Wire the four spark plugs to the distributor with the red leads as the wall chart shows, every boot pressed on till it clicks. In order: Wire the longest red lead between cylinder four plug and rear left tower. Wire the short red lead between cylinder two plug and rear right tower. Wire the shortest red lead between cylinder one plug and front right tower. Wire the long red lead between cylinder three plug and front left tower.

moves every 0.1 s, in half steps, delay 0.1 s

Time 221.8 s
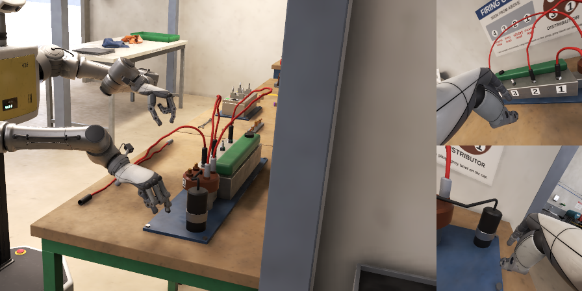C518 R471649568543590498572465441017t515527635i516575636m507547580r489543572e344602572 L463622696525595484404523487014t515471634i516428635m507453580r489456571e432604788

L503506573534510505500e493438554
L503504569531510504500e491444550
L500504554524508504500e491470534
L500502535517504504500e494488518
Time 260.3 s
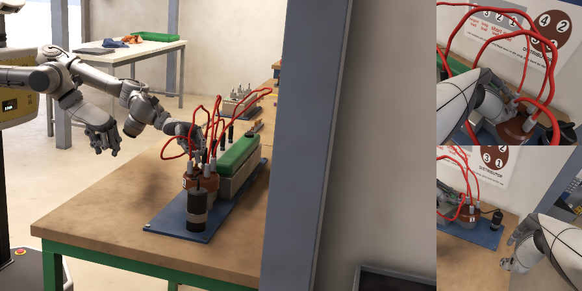C518 R434612575513597521592497460017t515527634i517574635m507547580r489543571e317562564 L492626620533559426408503461003t517462634i521434636m507451567r489453560e428608732

Lt503476491i502525490
Lt504473488i505529487
Lt504469486i506533485
L497512499t504466484i507536482
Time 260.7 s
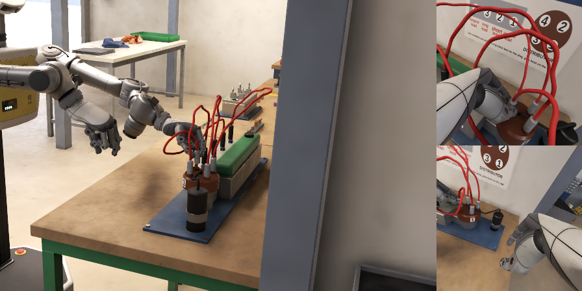C518 R433612575513597521592496460017t515527634i517574635m507547580r489543571e317562564 L492627620534559426408504461002t517460634i517433635m507451567r489453560e428608732

Lt505463481i507539479
Lt505463481
R499498503 Lt505462481
Lt505463481
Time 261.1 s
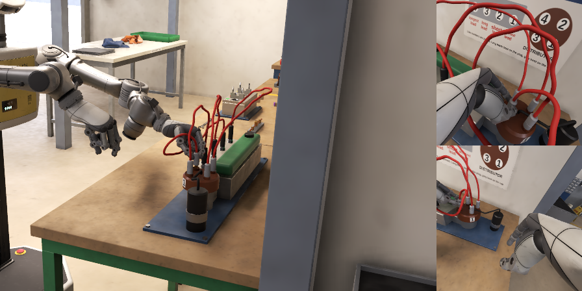C518 R433612575513597521591497460017t515527634i517574635m507547580r489543571e317562564 L492628619533559426408503461002t517461634i517434635m507451567r489453560e428609732

Lt505463481
Lt505463481
Lt505463481
L499498503t505463481
L499488503t505463481
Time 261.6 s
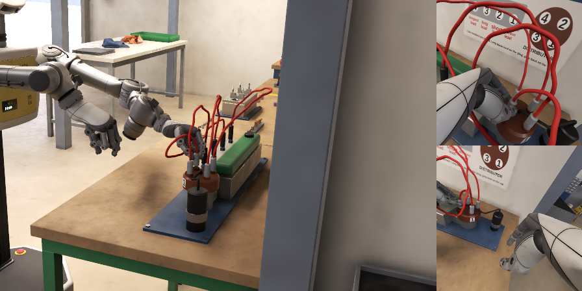C518 R433612575513597521591497460017t515527634i517574635m507547580r489543571e317562564 L492628619533559426408503461002t517461634i517434635m507451567r489453560e428609732

L499480506t505463482
L495476508t505465483i507537481
L492486510t505463482i508538480
L495504508t504471487i506531486r500500499
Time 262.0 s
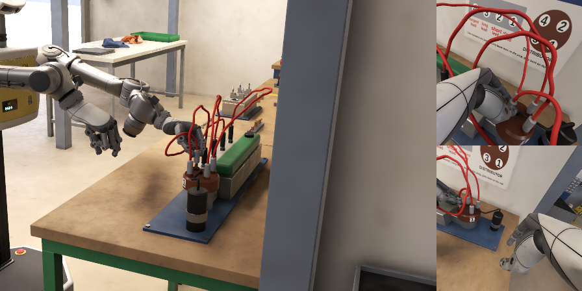C518 R433612575513597521592497460017t515527634i517574635m507547580r489543571e317562564 L492625620533559426408503461002t517461634i517434635m507451567r489453560e429607733

L498516504t503478492i504524491m500500499
L498516501t502483494i503519493
L499512503t502482494i504520493
L500512500t503478491i505524490m499500501
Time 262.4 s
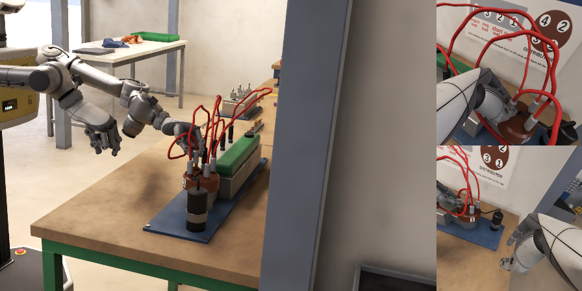C518 R433612575513597521592496460017t515527634i517574635m507547580r489543571e317562564 L491627621533559426408503461003t517461634i517434635m507451567r489453559e428609733

L500512500t503474489i505528488r500500501
Lt504470487i503532485
Lt505466484i503535482
Lt506462480i508538479
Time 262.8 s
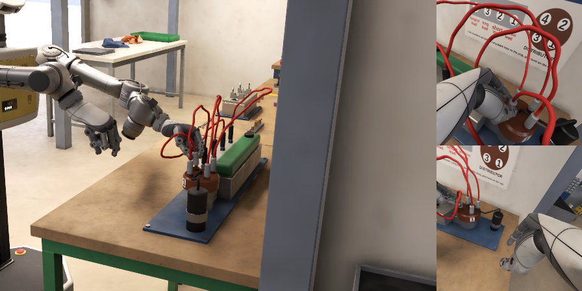C518 R434612575513597521591497460017t515527634i517574635m507547580r489543571e317562564 L492628620533559426408503461003t517462634i517435635m507451567r489453560e428609733

Lt506461480i508537480
Lt506462481
Lt506462481
Lt506462481i508538480
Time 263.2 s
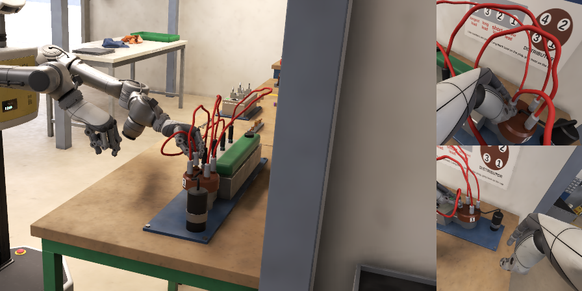C518 R433612575513597521591497460017t515527634i517574635m507547580r489543571e317562564 L492628620533559426408503461002t517461634i517434635m507451567r489453560e428610733

Lt506462481
Lt506462481
Lt506462481
L499502503t506462481
L500502500t506462481
L500502500t505462481
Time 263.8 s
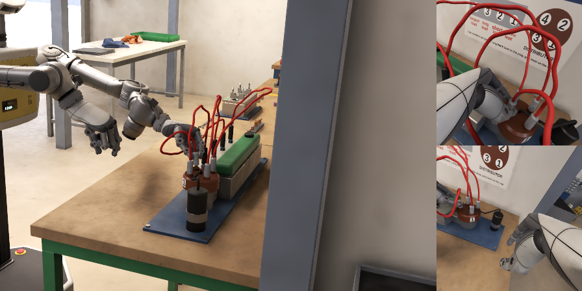C518 R433612575513597521591497460017t515527634i517574635m507547580r489543571e317562564 L492628620533559426408503461002t517461634i517435635m507451567r489453560e428609732

L500502500t505462481
Lt505462481
Lt505462481
Lt505462481
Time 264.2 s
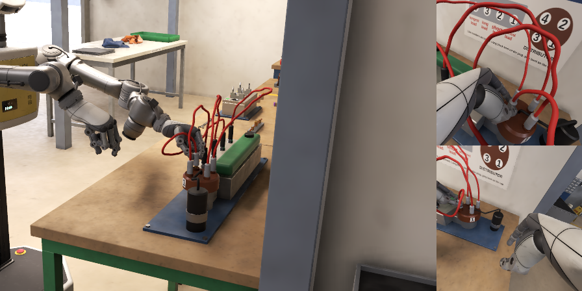C518 R433612575513597521591497460017t515527634i517574635m507547580r489543571e317562564 L492628620533559426408503461002t517461634i517435635m507451567r489453560e428609732

Lt505462481
Lt505462481
L498502501t505462481
L500506500t505462481
L501514502t505462481
L499520503t505462481e497506495
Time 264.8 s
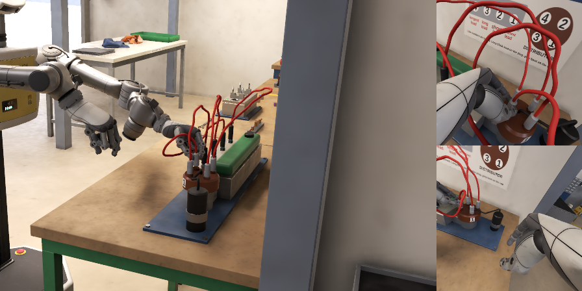C518 R433612575513597521591496460017t515527634i517574635m507547580r489543571e317562564 L492629620533559426408503461002t517461634i517435635m507451567r489453560e428610732

L499528503t505462481e496508493
L501532502t505462481
L501532502t505462480
Lt505462480
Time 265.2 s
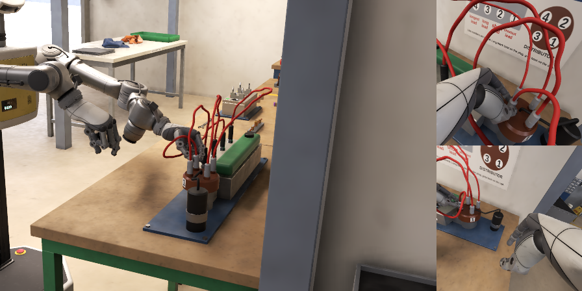C518 R433612575513597521592496460017t515527634i517574635m507547580r489543571e317562564 L492630620534558426408504461002t517460634i517434635m507451567r489453560e427610732

Lt505462480
L501516502t505463481
L501508502t505463481
L501500502t505463481
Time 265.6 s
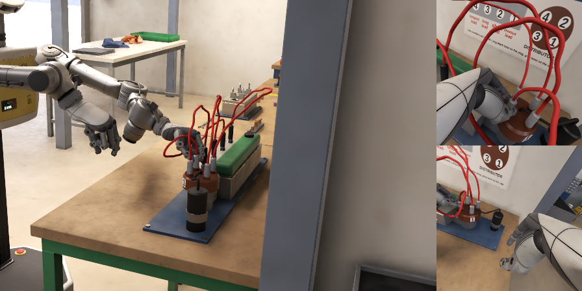C518 R433612575513597521591497460017t515527634i517574635m507547580r489543571e317562564 L492630620533559426408503461002t517460634i517434635m507451568r489453560e428610732

L499494503t505463481
L499492503t505462480i508538480
Lt505462480
Lt504466483i507535483
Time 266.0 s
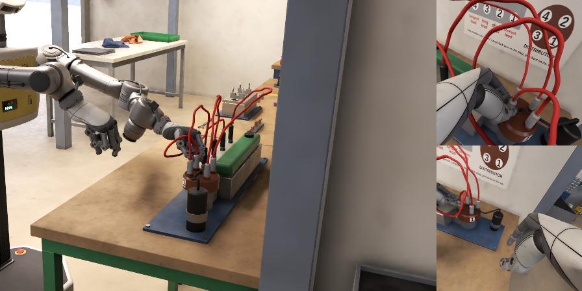C518 R434612575513597521591497460017t515527634i517574635m507547580r489543571e317562564 L492630620533559427408503461002t517461634i517434635m507451567r489453560e428610732

Lt505462480i508538480
Lt503472488i505528488
Lt501491498i502508498
L499496503t500501500i499500500
Li499499500
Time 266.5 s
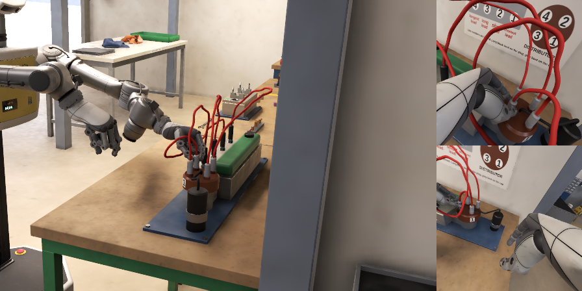C518 R433612575513597521591497460017t515527634i517574635m507547580r489543571e317562564 L492630620533559427408503461005t516463635i517433636m507451568r489453560e428610732

Lt500500499
Li500499499
Lt500502499i500497499
Lt499508500i500492500m500500502r500502503
Lt498511500m500502507r500501505
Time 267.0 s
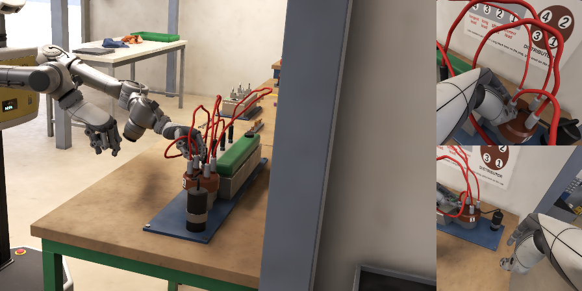C518 R433612575513597521591497460017t515527634i517574635m507547580r489543571e317562564 L492630619533559426408503461008t516465634i517430635m507451568r489453560e428610732

Lt499507500m500504507r500501506
Li499500500m500501508r500501506
Lm500501504r500502505
L497500502r500502504
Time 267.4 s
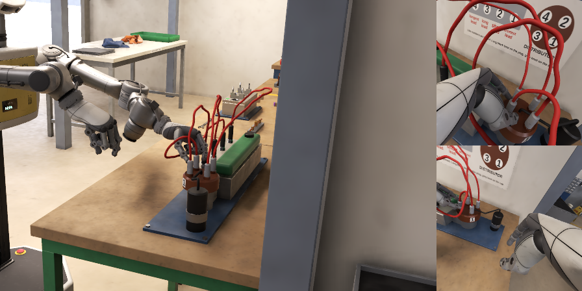C518 R433612575513597521591497460017t515527634i517574635m507547580r489543571e317562564 L492630620533559426408503461018t515474634i516424635m507454577r489455568e428610732

Li500501500m500500502
L496498505
L494490513m500499502
L490482522i500501500
